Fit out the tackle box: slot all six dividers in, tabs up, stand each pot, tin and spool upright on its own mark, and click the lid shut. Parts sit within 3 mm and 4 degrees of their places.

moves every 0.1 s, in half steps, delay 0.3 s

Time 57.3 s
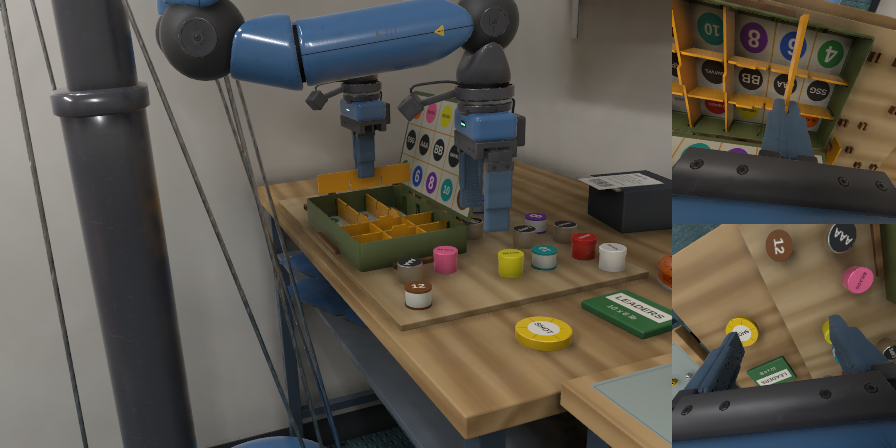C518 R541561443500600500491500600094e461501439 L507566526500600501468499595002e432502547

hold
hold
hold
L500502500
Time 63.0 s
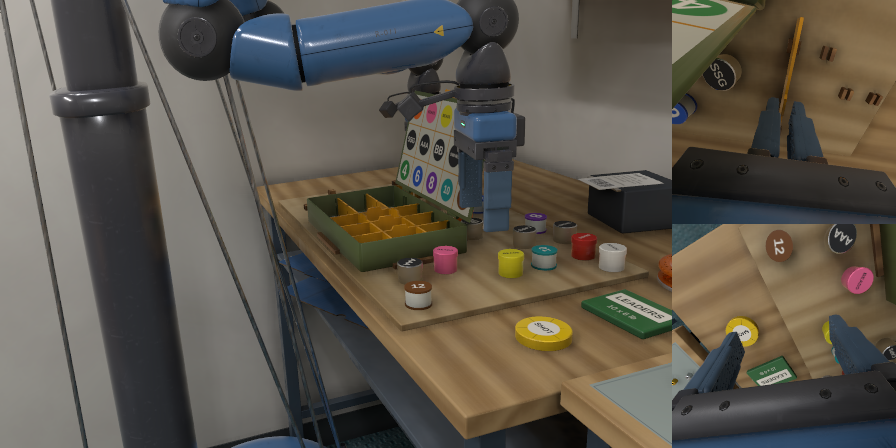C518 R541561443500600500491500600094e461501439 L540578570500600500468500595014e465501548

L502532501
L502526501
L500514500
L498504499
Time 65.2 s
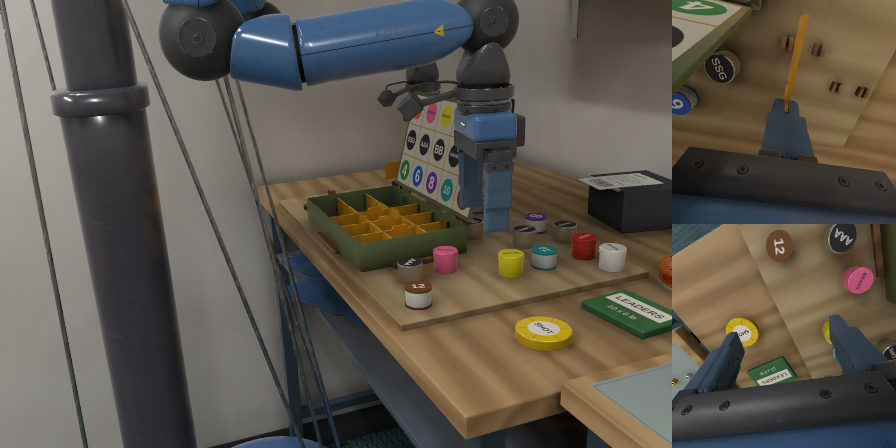C518 R541561443500600500491500600094e461501439 L539571573499600500467500594002e464501548

L418486466
L413488447
L416490437501498498500
L419492430500498500500
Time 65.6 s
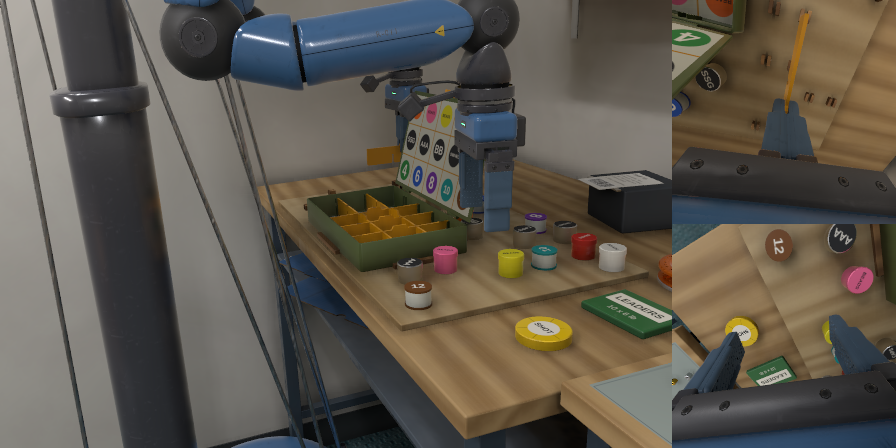C518 R541561443500600500491500600094e461501439 L528566575498600499464500593002e455503546

L429496424499498502500
L446500422
L463504420498502499500
L490506420498504499500
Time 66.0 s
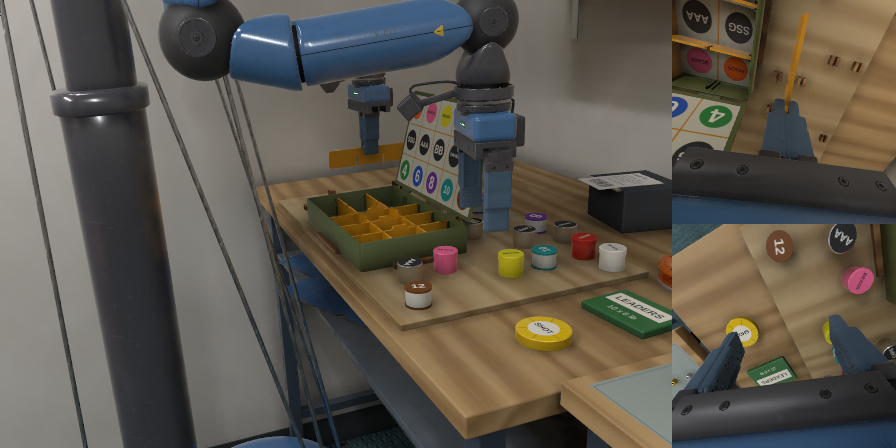C518 R541561443500600500491500600094e461501439 L509563562498600500463499593002e434502539

L511510424499506497500
L522520437499506497500
L526526455499506497500
L520530475
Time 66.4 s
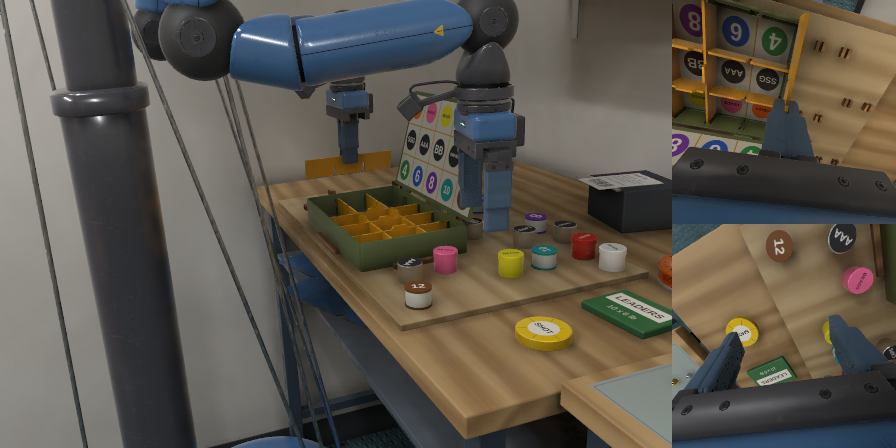C518 R541561443500600500491500600094e461501439 L501564544498600500464499593002e423500542

L508528489
L502516496
hold
L500500500
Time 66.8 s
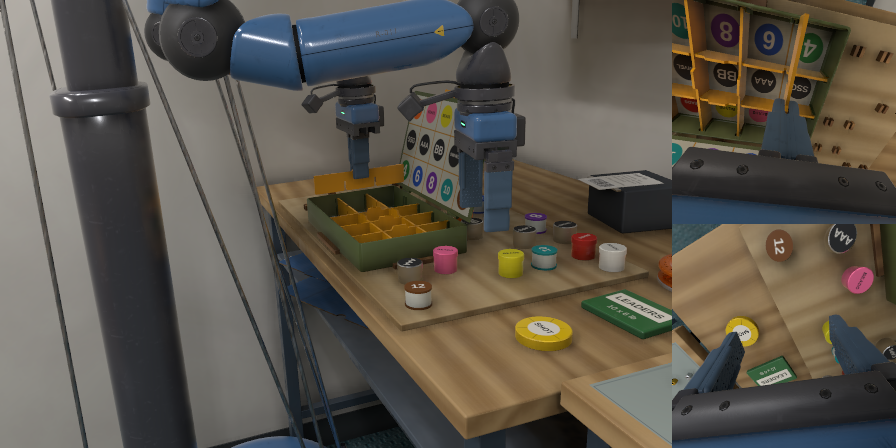C518 R541561443500600500491500600094e461501439 L506569534500600500468500595002e427501546

hold
hold
hold
hold
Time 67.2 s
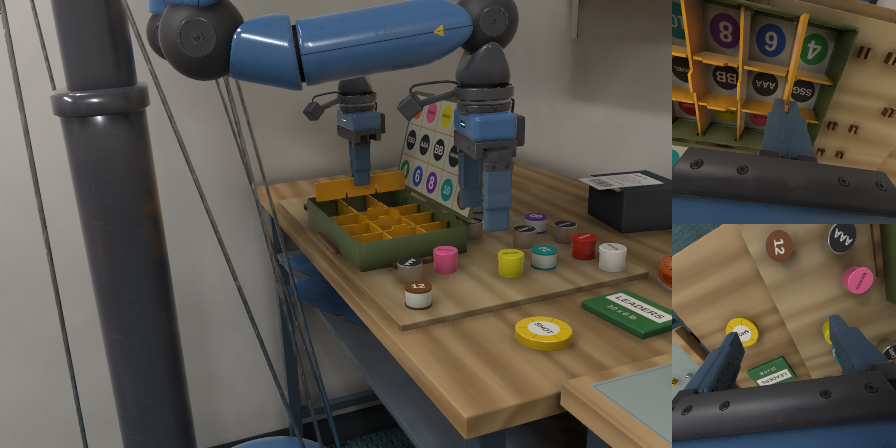C518 R541561443500600500491500600094e461501439 L506571534500600500468500595002e428501546

L502500501
hold
hold
hold
L500502500500502500500
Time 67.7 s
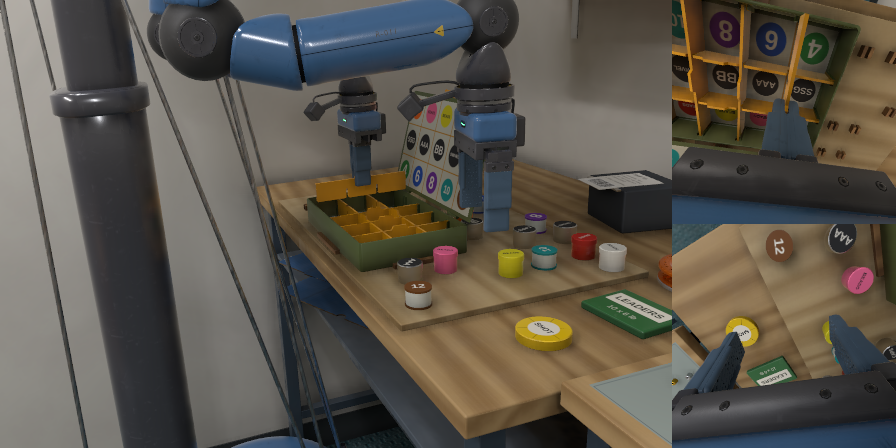C518 R541561443500600500491500600094e461501439 L506571534500600500468500595002e428501546

L500506500
L500508500
L498510499
L498512499
L500514500
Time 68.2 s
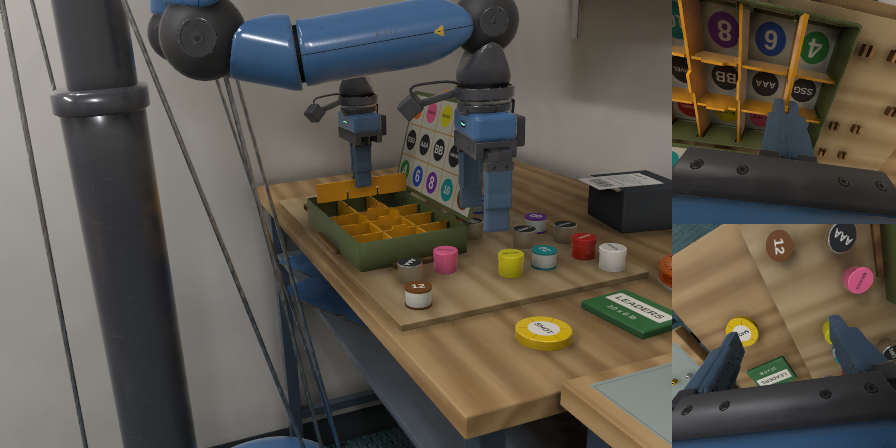C518 R541561443500600500491500600094e461501439 L506572534500600500469500595002e428501546

L500520500
L500524500
L500526500
L500526500
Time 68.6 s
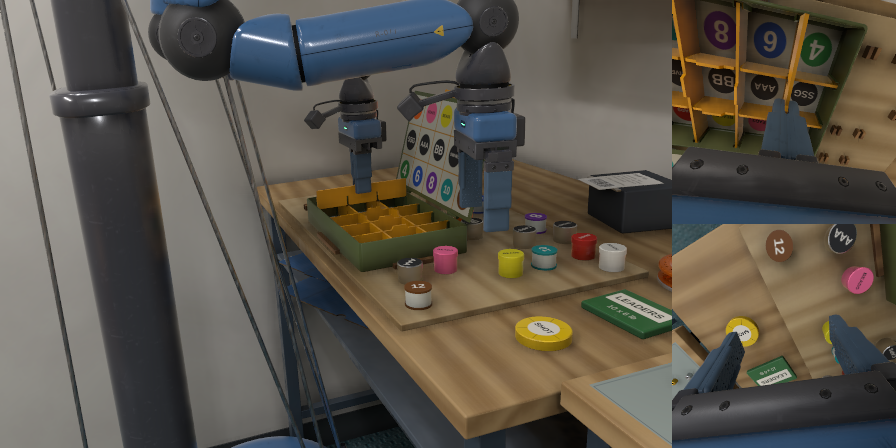C518 R541561443500600500491500600094e461501439 L506575534500600500469500595002e428501546

L500522500
L500518500
L500512500
L500506500
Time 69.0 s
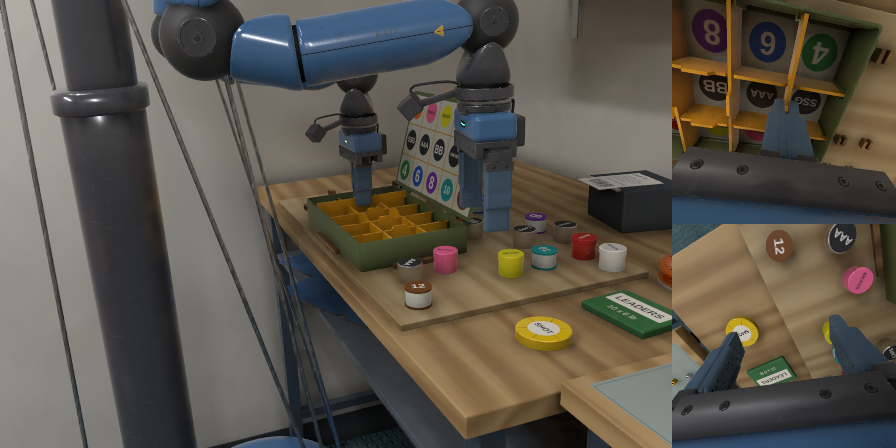C518 R541561443500600500491500600094e461501439 L506581534500600500469500595002e430501545

hold
hold
L500500500500500500512
hold
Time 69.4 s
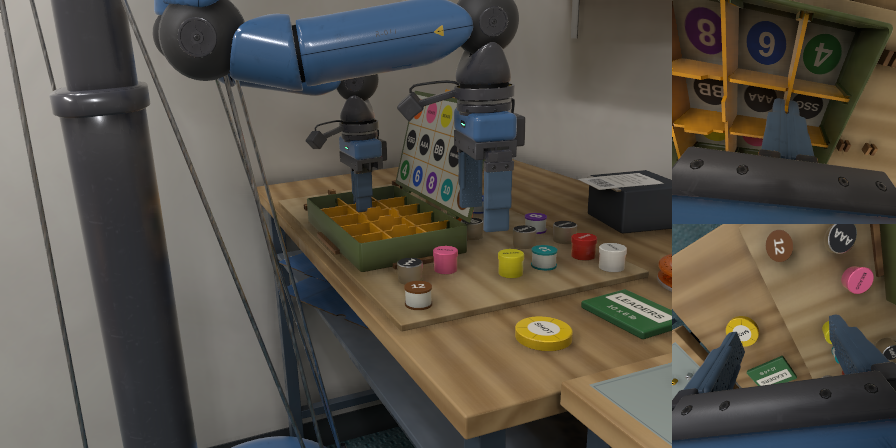C518 R541561443500600500491500600094e461501439 L506584534500600500469500595002e430502545

hold
hold
L500500500
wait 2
L500480500
L500462500
L500456504500502500500
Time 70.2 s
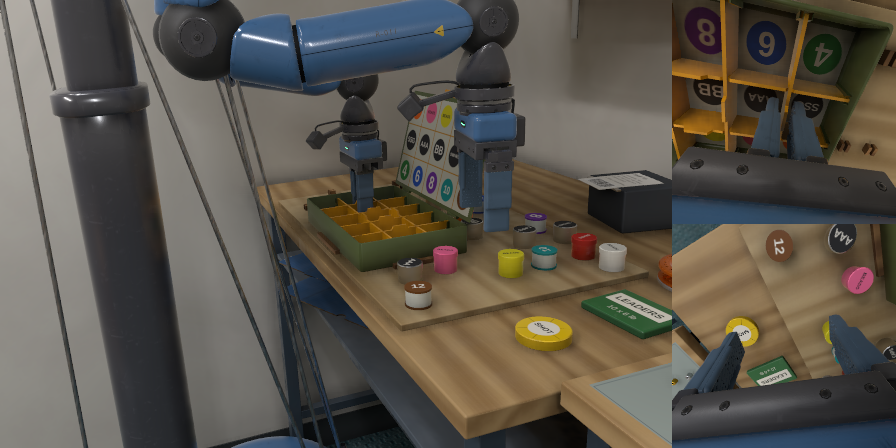C518 R541561443500600500491500600094e461501439 L506584534500600500469500595014e430502545

L502458510500504500500
L506468531501512498500
L511480551502522496500
L516490567502530496500
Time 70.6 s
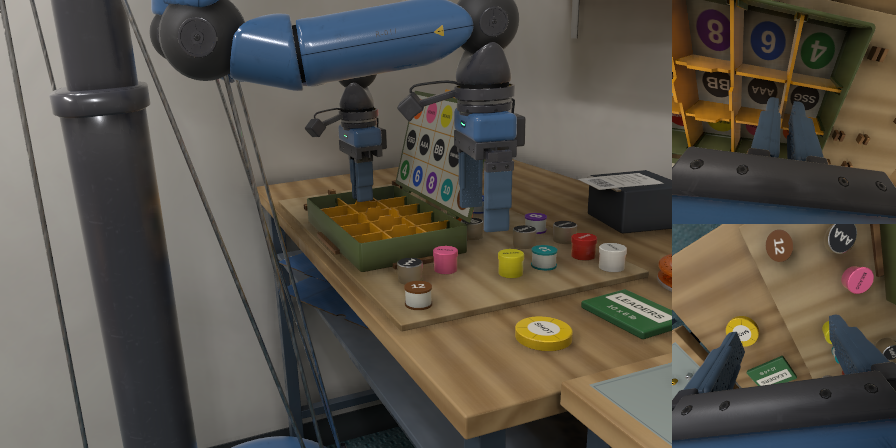C518 R541561443500600500491500600094e461501439 L506578534500600500469500595014e429501545

L521496577502534496500
L524500578501536494500
L528500576501536494500
L532500571501536494500
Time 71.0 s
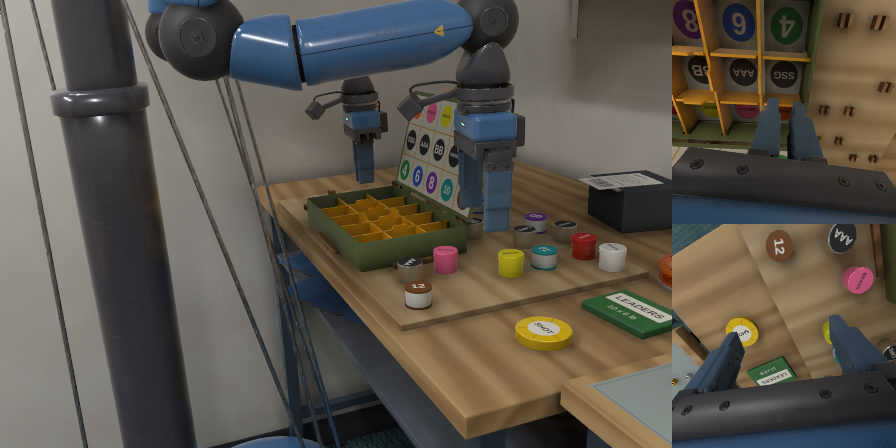C518 R541561443500600500491500600094e461501439 L508572544502600500484500599014e428501542

L537500567500536496500
L546500558502536496500
L553502549501536498500
L558506540501536498500
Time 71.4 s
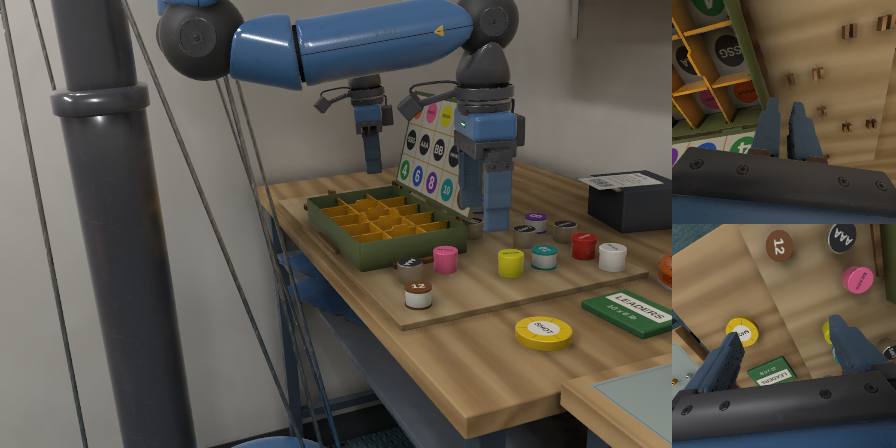C518 R541561443500600500491500600094e461501439 L514572561507600499512500599014e435502539

L564506529501536498500
L566506517500536500500
L566504503502536501500
L563504488502534501500
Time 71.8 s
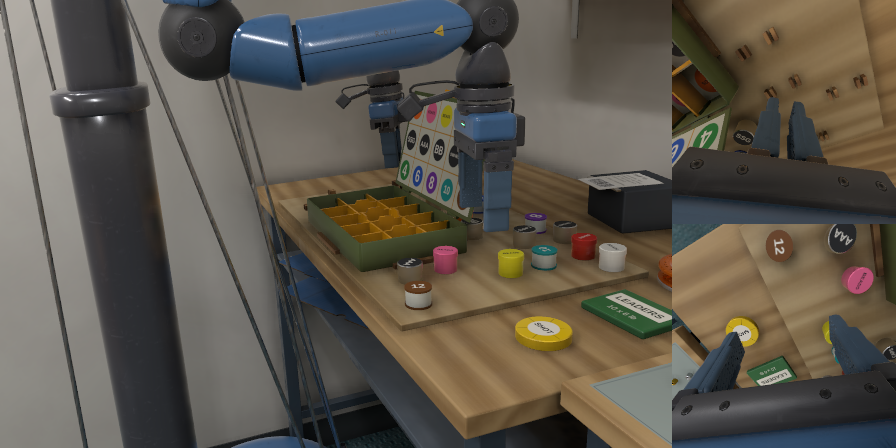C518 R541561443500600500491500600094e461501439 L525573572508600497538500592014e448503543

L560502473502534501532
L553500456503536504500
L548500444503536504500
L546498434504536502500
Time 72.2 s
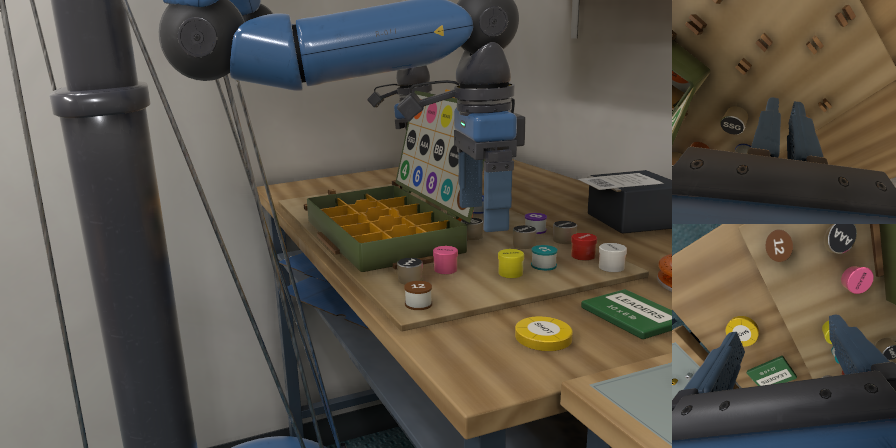C518 R541561443500600500491500600094e461501439 L540574573506600495562500578014e463502549

L547496428505534503500
L547496423505534503500
L545500424504534502500
L534508436502528501500
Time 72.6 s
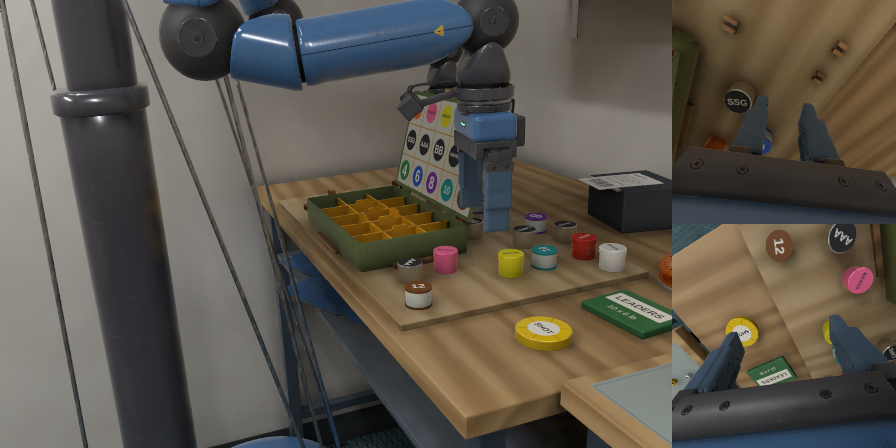C518 R541561443500600500491500600094e461501439 L551574562502600497581500558043e473499548

L522516450502520501500
L509522471500512500500
L499522488
L497512496
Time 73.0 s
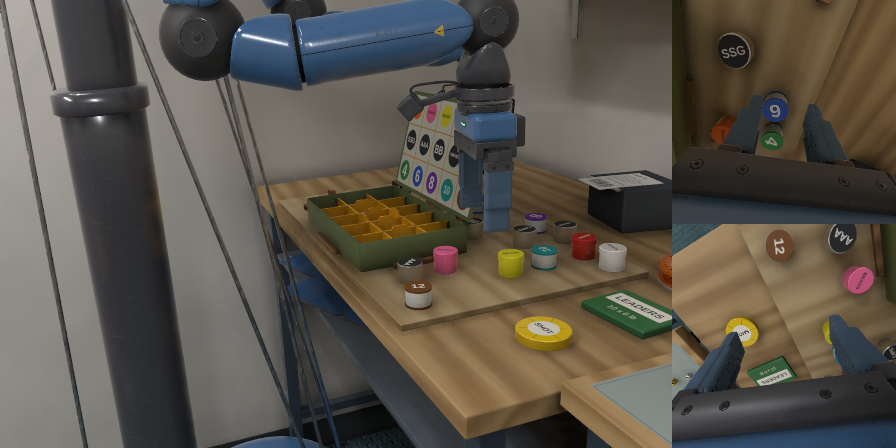C518 R541561443500600500491500600094e461501439 L561575546500600500593500537046e484496544

L498504499
hold
hold
L497510501
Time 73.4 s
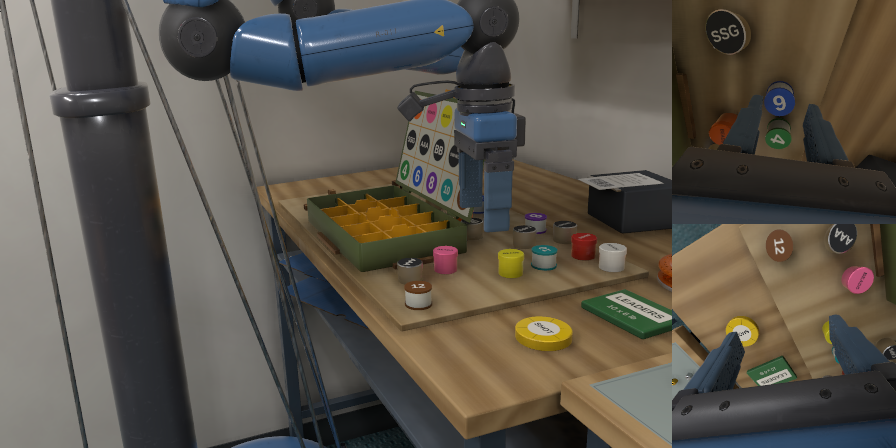C518 R541561443500600500491500600094e461501439 L562579542500600500595500532046e486494542

L494520499
L494522499
L495518497
L496510498
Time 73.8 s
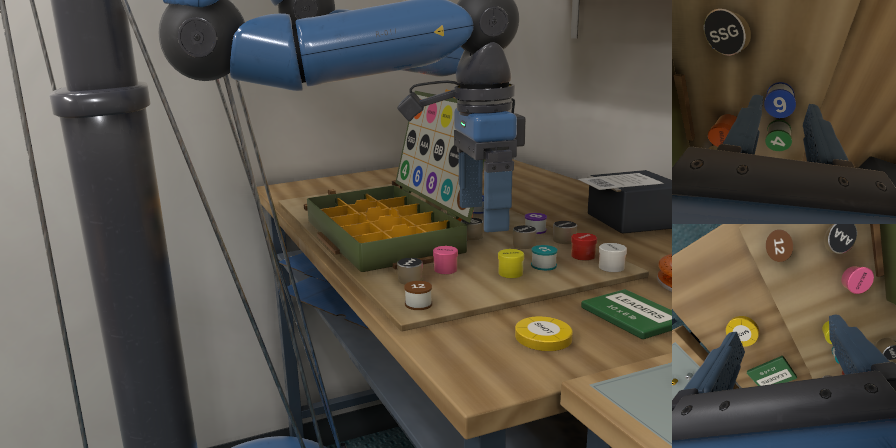C518 R541561443500600500491500600094e461501439 L561581542500600500595500532046e486494542

hold
hold
L500500500500500500460
L499500502500500500460
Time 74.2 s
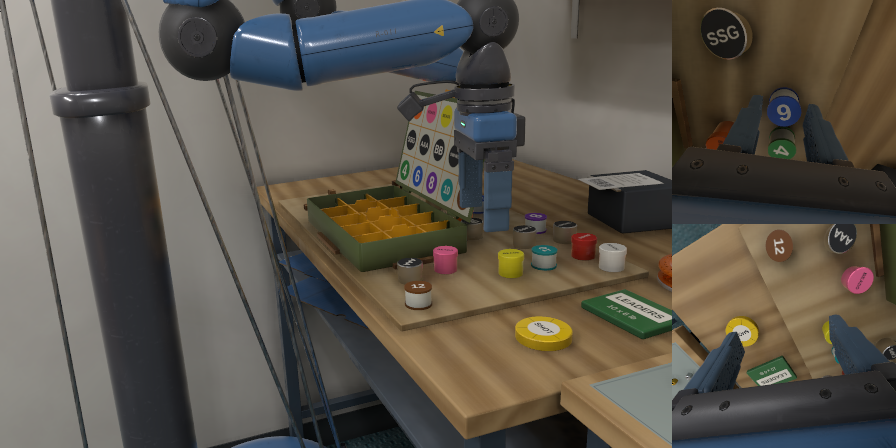C518 R541561443500600500491500600094e461501439 L561584541500600500595500532046e487494542

L500498500500500500460
hold
L500500500
L500500500500500500490
L500500500500500500490
L500500500500500500490
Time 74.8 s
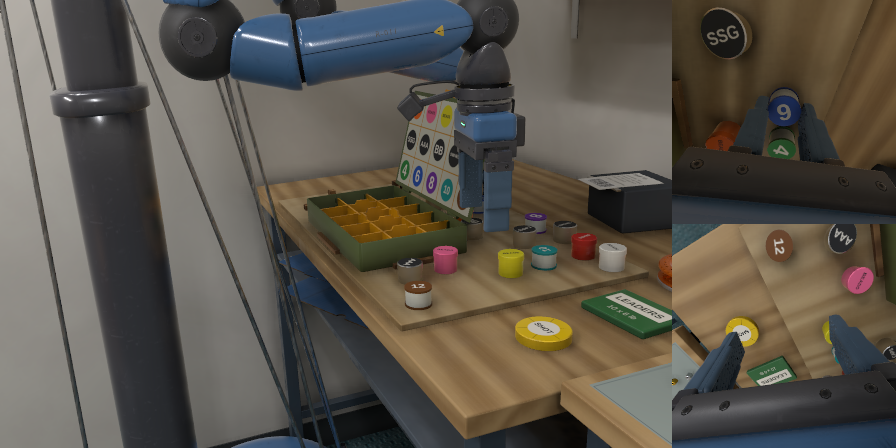C518 R541561443500600500491500600094e461501439 L561584541500600500595500532034e487494542

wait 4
L504484502
L505466507
L500448525498502499500
L495436543
L485430558494502499500
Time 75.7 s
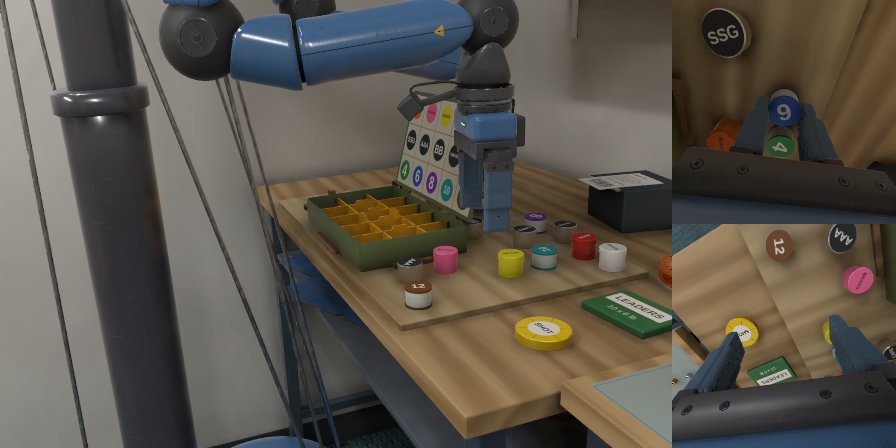C518 R541561443500600500491500600094e461501439 L561583541500600500595500532034e487494542

L474428570492504498500
L463436578492504498500
L457446577492504498500
L448464568492504498500
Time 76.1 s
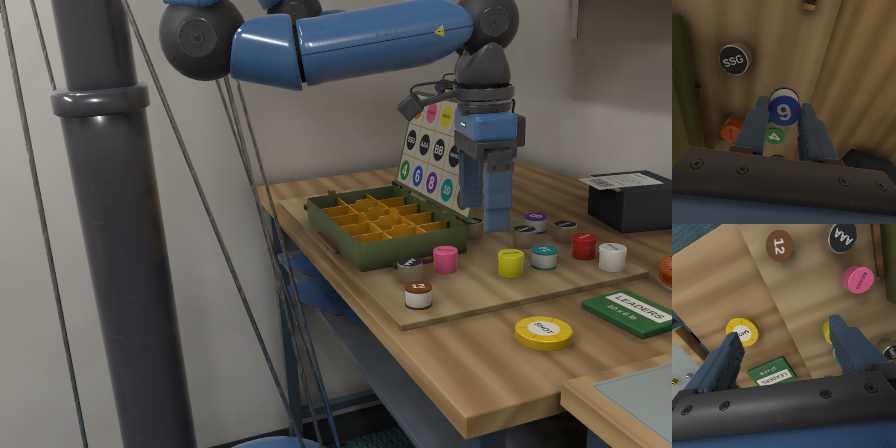C518 R541561443500600500491500600094e461501439 L559567552501600496595500530034e481497545

L440480554492504498500
L428498539491502500500
L419512525494502499500
L412518503496500500500
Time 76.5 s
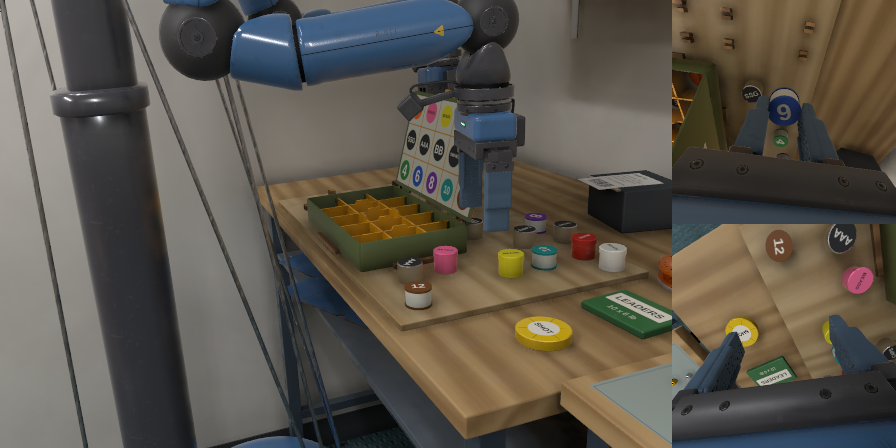C518 R541561443500600500491500600094e461501439 L549557567503599490596499528034e472500550

L411516485
L412510460
L415504442502498501500
L424504426506498501500
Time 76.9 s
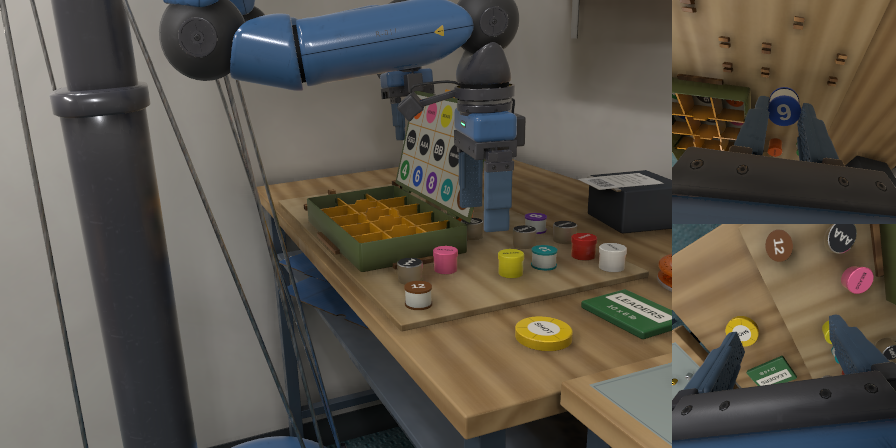C518 R541561443500600500491500600094e461501439 L533559571504599485596500527034e457502547

L433506417508498502500
L443512411507498504500
L450516410507498504500
L454516408508496502500
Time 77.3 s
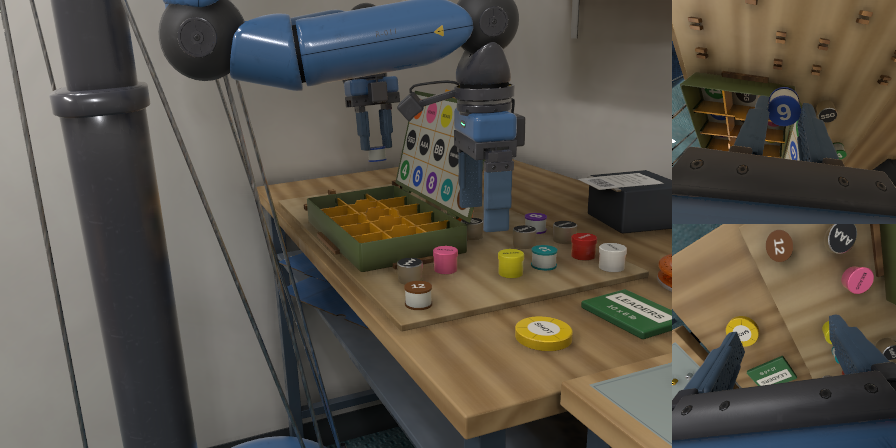C518 R541561443500600500491500600094e461501439 L513561557504599489596500528034e437503539

L455516406508496502500
L459516415507498504500
L463520428505498503500
L474528450
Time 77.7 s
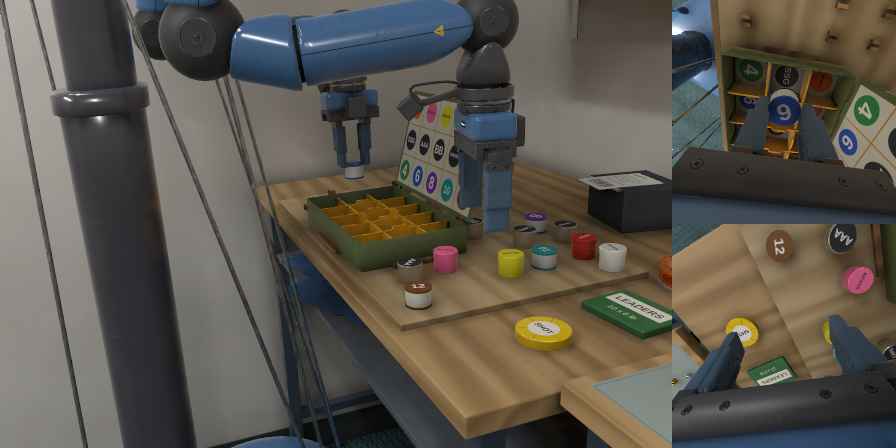C518 R541561443500600500491500600094e461501439 L502564537502600496595499530034e422500543

L486534470501500503500
L496536486
L500532496
L500518500
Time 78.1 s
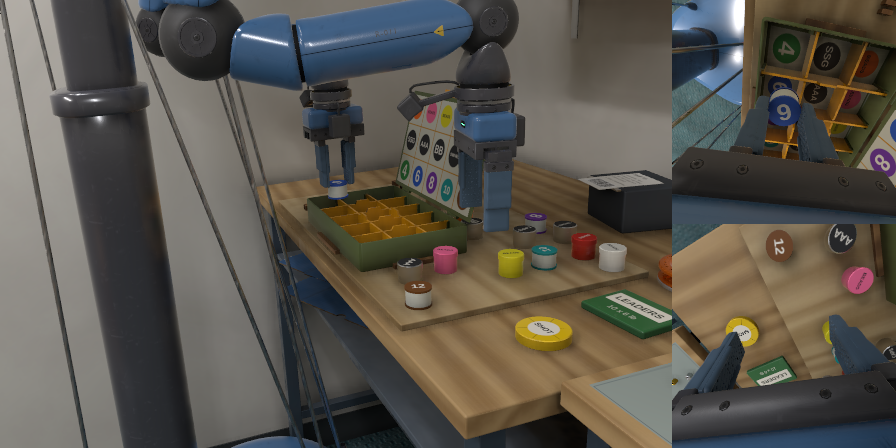C518 R541561443500600500491500600094e461501439 L495569523500600500595500531034e421499553

hold
L500500500
hold
hold
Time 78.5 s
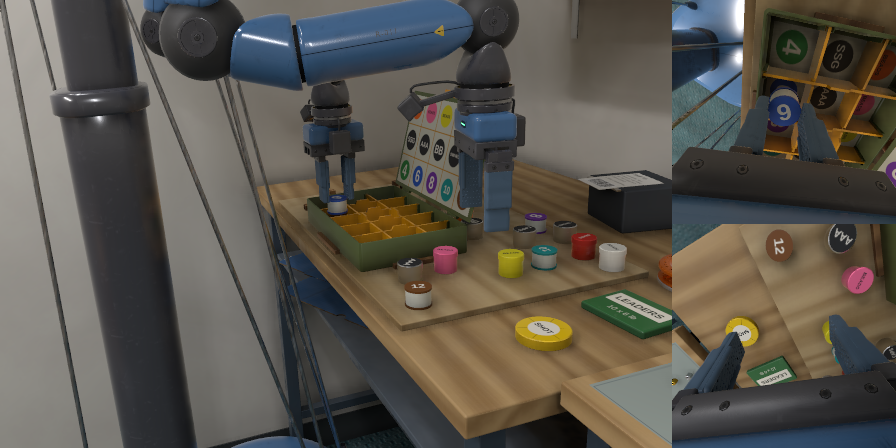C518 R541561443500600500491500600094e461501439 L495575522500600500595500531034e423499553

L498506499
L498512499
L500514500
L500514500
L500516500
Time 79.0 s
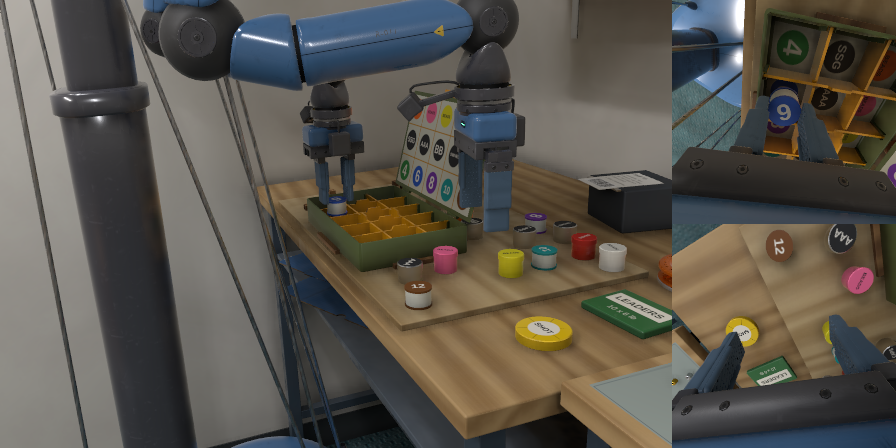C518 R541561443500600500491500600094e461501439 L494576522499600500595500531034e423499553

L501518498501500498509
L500518500
L500514500
L500508500
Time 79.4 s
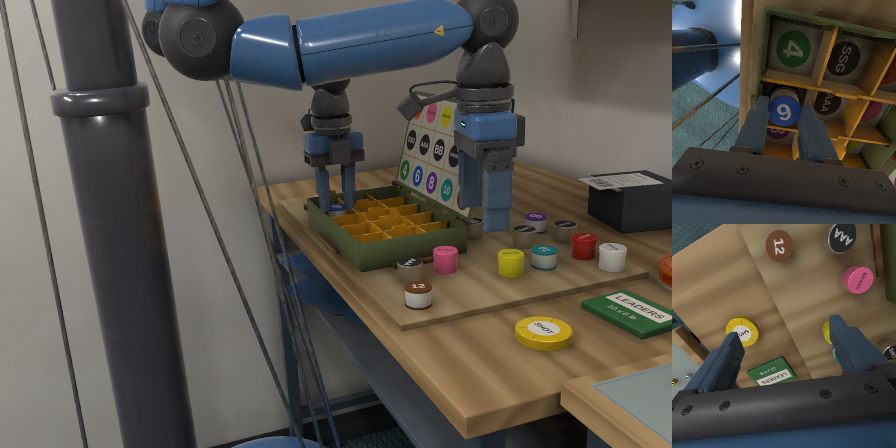C518 R541561443500600500491500600094e461501439 L494579522500600500595500531034e424499553

hold
hold
hold
hold
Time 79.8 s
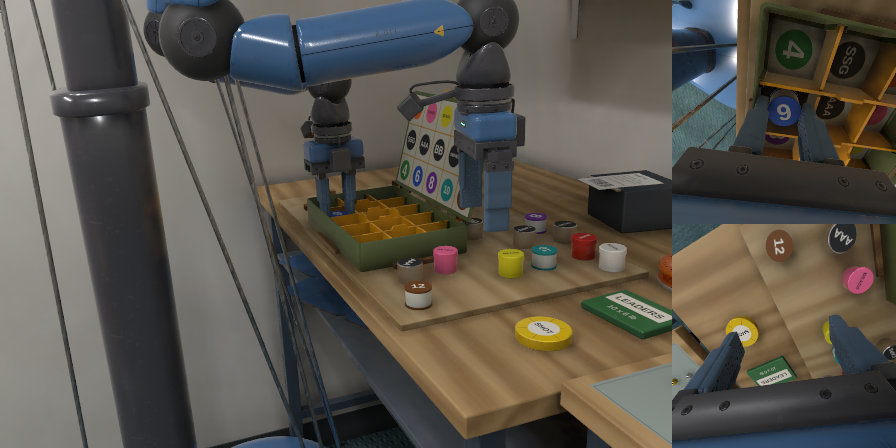C518 R541561443500600500491500600094e461501439 L494582522500600501595500531035e424500553

L500500500500500500510
hold
hold
L500498500
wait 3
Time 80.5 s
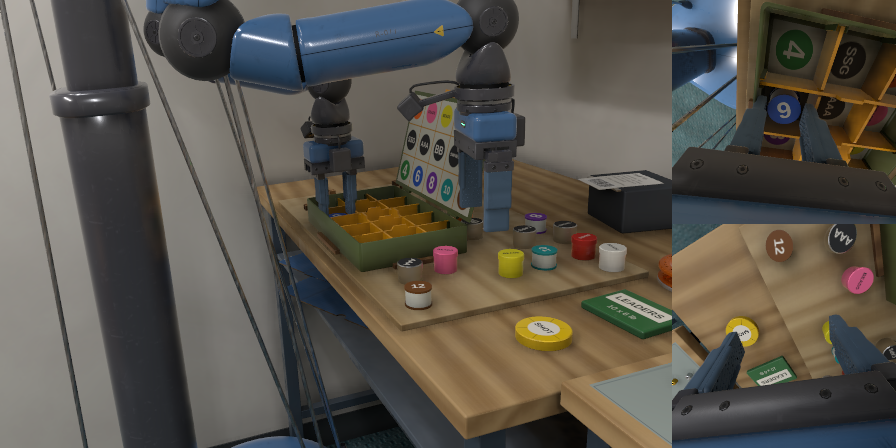C518 R541561443500600500491500600094e461501439 L494582522500600501595500531039e424500553

hold
L500496500
hold
L500496500
hold
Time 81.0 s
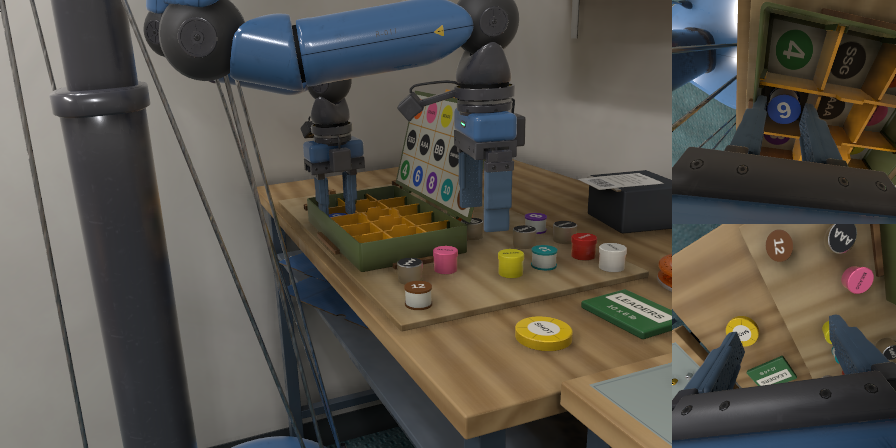C518 R541561443500600500491500600094e461501439 L494582522500600501595500531039e424500553

L500496500498500499491
hold
hold
hold
hold
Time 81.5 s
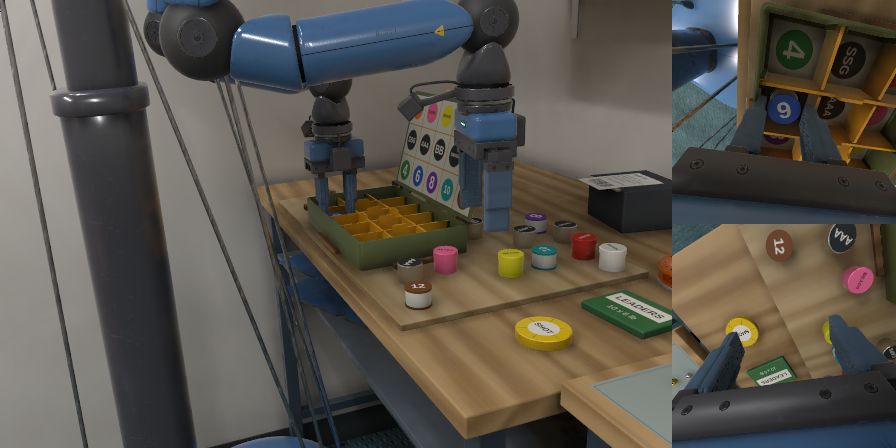C518 R541561443500600500491500600094e461501439 L494582522500600500595500531039e424500553

hold
L500490500
L500472500
L502464505
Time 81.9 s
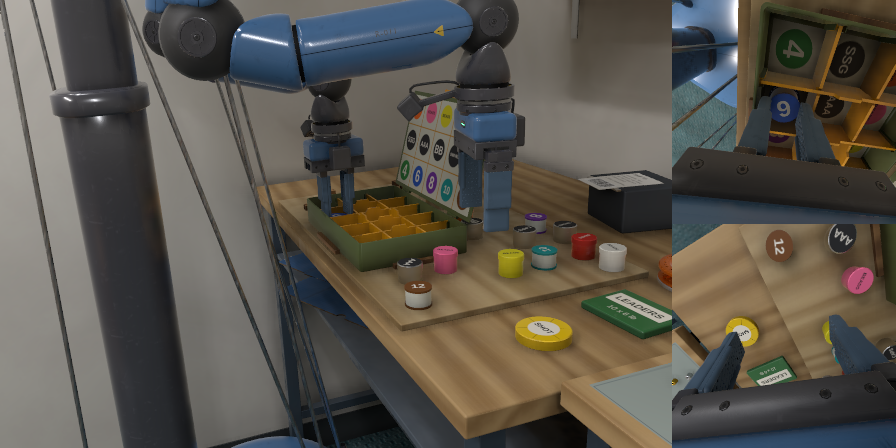C518 R541561443500600500491500600094e461501439 L494581522500600500595500531030e424500553

L506466514
L514472533498500499500
L528480558496500498500
L537490580494500499500
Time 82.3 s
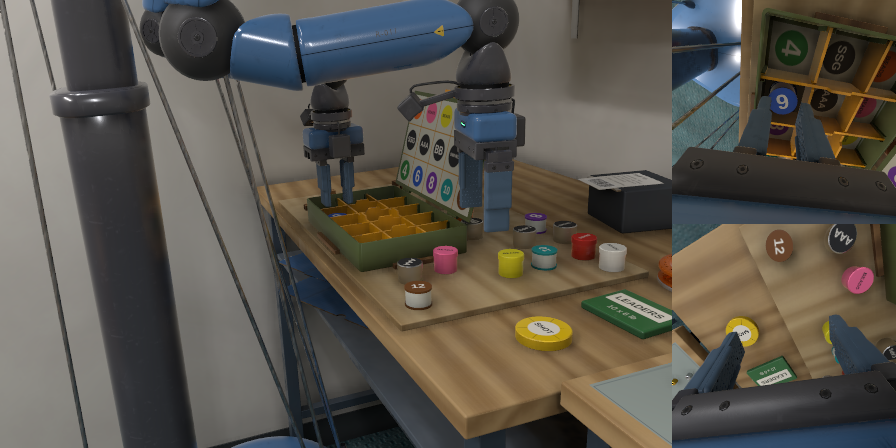C518 R541561443500600500491500600094e461501439 L495575523500600500595500531030e423499553

L542496592494502499500
L544500596495502497500
L545500599493502496500
L551500595492502498500
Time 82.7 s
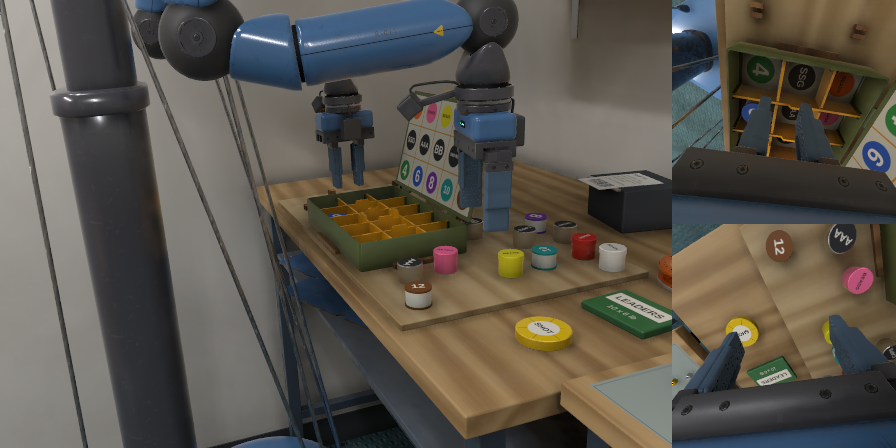C518 R541561443500600500491500600094e461501439 L501572537501600496595500531030e421499546

L561500589492502498500
L574500578493502496500
L586504564495502497500
L594506541496502498500
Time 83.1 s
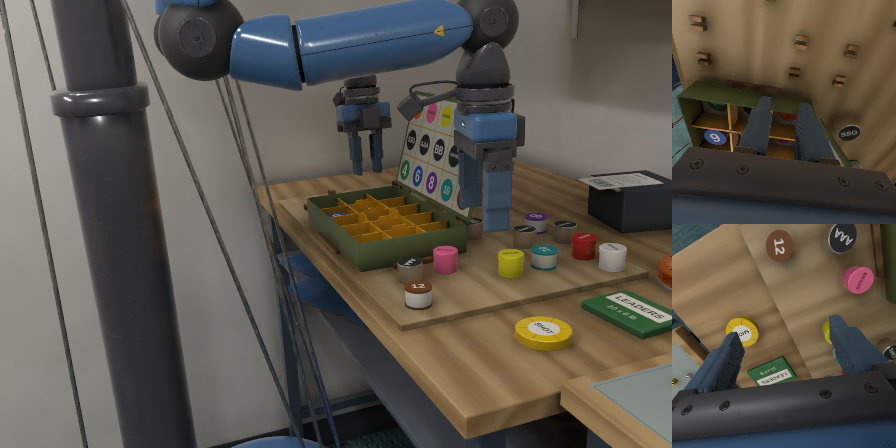C518 R541561443500600500491500600094e461501439 L512572558503599489596500529030e433502538

L596506519496502498500
L595506496500502500500
L591504473
L583502451506500501517
